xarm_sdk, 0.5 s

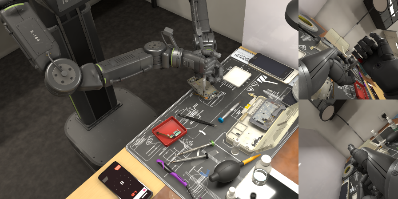R 543 168 163, 40 92 -1, 92 -40 3, 0, tips 46 84 65, 19 39 47, 4 38 45, -10 37 46, -24 38 55. L 531 107 85, 21 -98 0, -98 -21 0, 13, tips 14 -21 90, 14 -57 92, 5 -37 60, -8 -34 53, -18 -33 48. Base. Camera 937 -415 763, -53 39 -75, 69 72 -11
right.set_servo_cartesian([542.6, 167.7, 163.3, 109.7, -88.2, 136.6])
right.set_gripper_position(0)
right.move_thumb(45.6, 83.6, 64.9)
right.move_index(19.4, 39.1, 47.4)
right.move_middle(4.0, 37.8, 45.2)
right.move_ring(-10.4, 37.3, 45.7)
right.move_little(-24.2, 38.2, 54.8)
left.set_servo_cartesian([531.1, 107.4, 84.7, -90.0, -89.8, -168.1])
left.set_gripper_position(134)
left.move_thumb(14.0, -21.5, 90.2)
left.move_index(14.2, -56.5, 92.1)
left.move_middle(5.3, -37.0, 60.2)
left.move_ring(-8.1, -34.3, 53.2)
left.move_little(-18.5, -33.0, 47.5)
base.move(0.0, 0.0, 0.0)

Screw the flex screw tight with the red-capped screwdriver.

right.set_servo_cartesian([544.9, 166.4, 163.3, 119.3, -88.4, 127.0])
right.move_thumb(46.3, 83.8, 65.5)
right.move_index(19.5, 40.7, 46.5)
right.move_middle(4.1, 39.6, 44.2)
right.move_ring(-10.4, 37.9, 42.8)
right.move_little(-24.3, 38.8, 54.3)
left.set_servo_cartesian([533.4, 105.9, 88.7, -85.4, -89.9, -159.7])
left.set_gripper_position(123)
left.move_thumb(14.1, -22.1, 90.1)
left.move_index(14.1, -56.6, 92.1)
left.move_middle(5.3, -36.8, 61.6)
left.move_ring(-8.1, -34.1, 54.8)
left.move_little(-17.5, -33.0, 49.6)
base.move(0.1, 0.0, 0.0)
